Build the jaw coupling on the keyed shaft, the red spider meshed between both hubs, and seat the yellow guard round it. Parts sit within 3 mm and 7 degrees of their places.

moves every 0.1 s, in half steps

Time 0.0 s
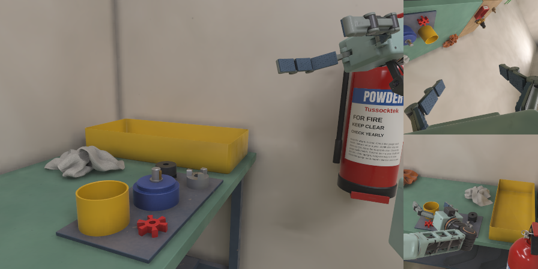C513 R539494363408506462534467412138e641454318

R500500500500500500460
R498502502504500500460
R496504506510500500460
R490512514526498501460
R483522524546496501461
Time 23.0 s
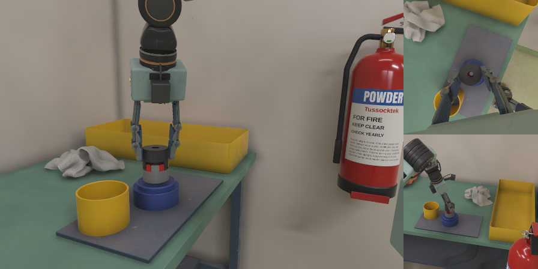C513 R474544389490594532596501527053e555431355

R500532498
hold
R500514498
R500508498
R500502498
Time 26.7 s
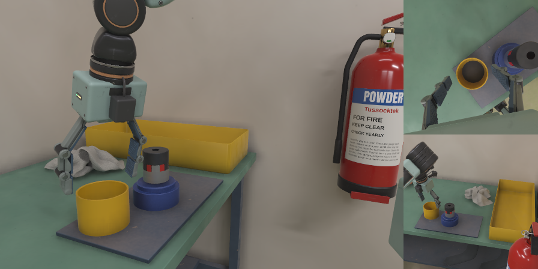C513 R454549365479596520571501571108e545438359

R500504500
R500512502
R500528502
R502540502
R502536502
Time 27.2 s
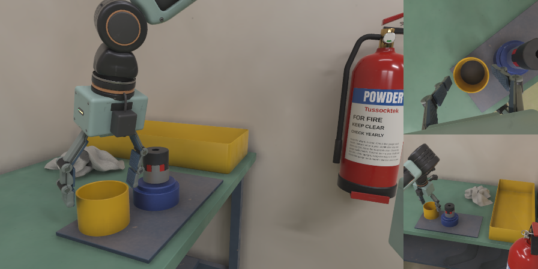C513 R455556365479596520571501571108e543441360

R500520502
R500510500
hold
hold
hold
R500500500502500500475
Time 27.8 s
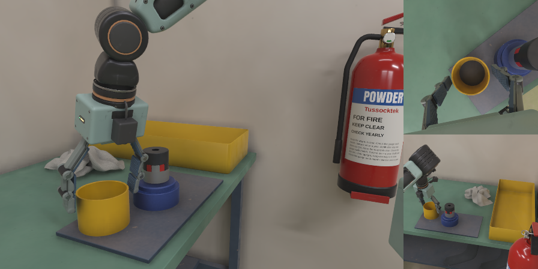C513 R455558366479596520571501571108e542442361

R500502500
R500502500500500500500
R500500500
R500492500
R500478500
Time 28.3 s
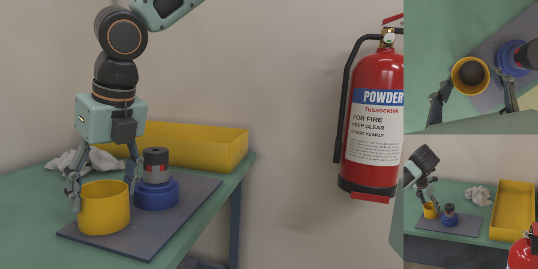C513 R455557366479596520571501571090e542442360

R500448500
R500420500500500500504
R502402500
R504398502
R512402514
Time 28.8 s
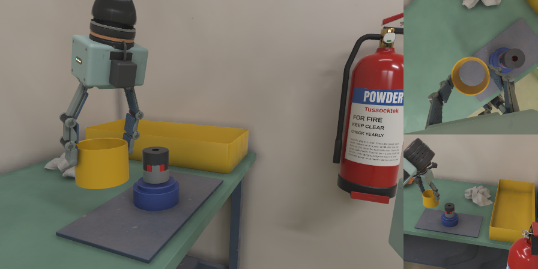C513 R455534366479596520570501571090e550433355

R523410529
R537432545
R546454557
R552484565
R552506563
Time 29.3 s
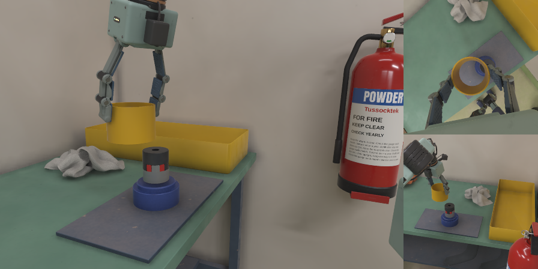C513 R467521380479596520570501571090e564429353

R548516559
R543516551
R529512535
R516506518
hold
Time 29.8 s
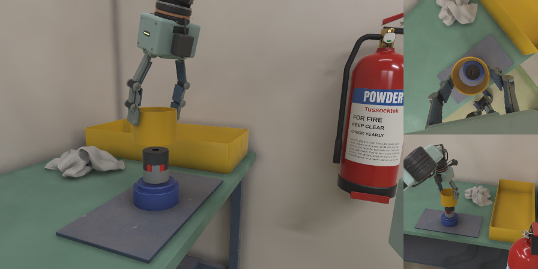C513 R475524390479596520570501571090e571432355

R502500502
hold
hold
R500512500
R498528500
R498544500
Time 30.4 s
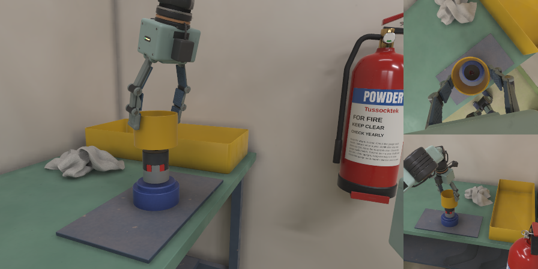C513 R475528390479596520571501571090e571433356

R498556498e492520518
R500560498e491522520
R500556500e490520518
R500548500e490518514
R500538500e492514512
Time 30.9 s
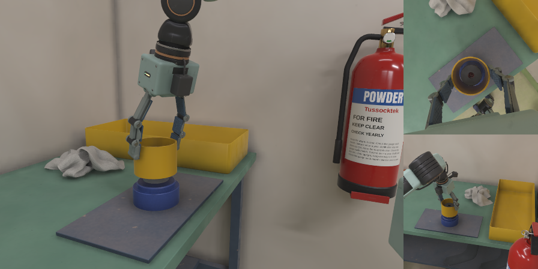C513 R474543390479596520571501571090e568438361

R500530498
R502522500
R500516500
R500514500
hold
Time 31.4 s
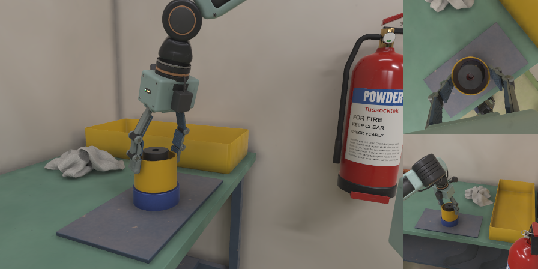C513 R474549390479596520571501571090e566441363

hold
R500500500500500500524
hold
hold
R500498498
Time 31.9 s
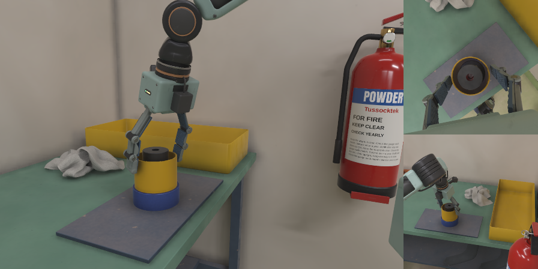C513 R474549390479596520571501571111e566441363

R504490496
R508476492
R516444484
R525416477
R531404471
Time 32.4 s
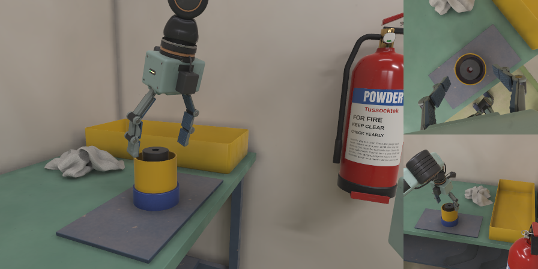C513 R478538387478595521571501571114e571434357

R529410471
R519438479
R508468488
R504488496
hold
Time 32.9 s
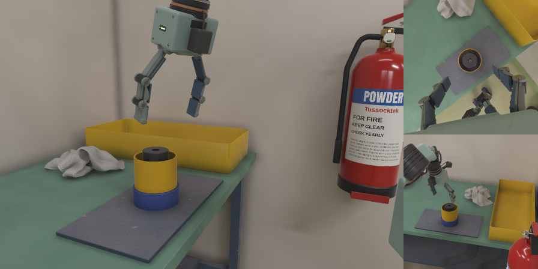C513 R482523382479596520571501571114e578426349

hold
hold
hold
hold
hold
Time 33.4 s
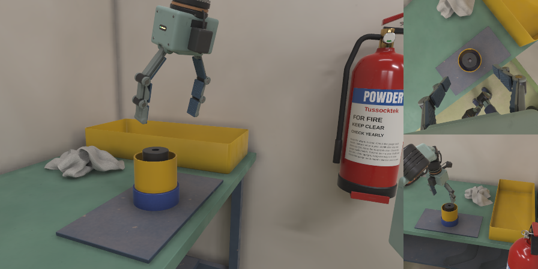C513 R482523382479596520571501571114e578426349

hold
hold
hold
hold
hold
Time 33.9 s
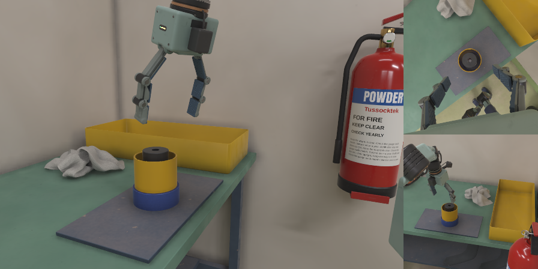C513 R482523382479596520571501571114e578426349

done
